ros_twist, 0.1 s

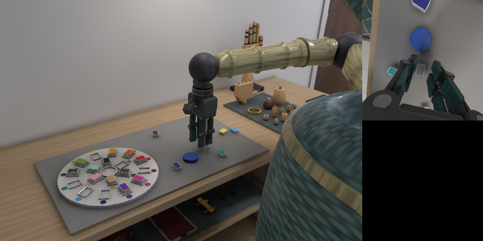R 611 -59 61, 1 1 -100, 100 9 1, 32. Camera -166 452 578, 78 -44 -44, -49 -87 0

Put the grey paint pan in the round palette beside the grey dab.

twist: {linear: {x: 0.000, y: -0.065, z: -0.031}, angular: {x: -0.02, y: 0.00, z: 0.29}}
gripper: {position: 0.032}
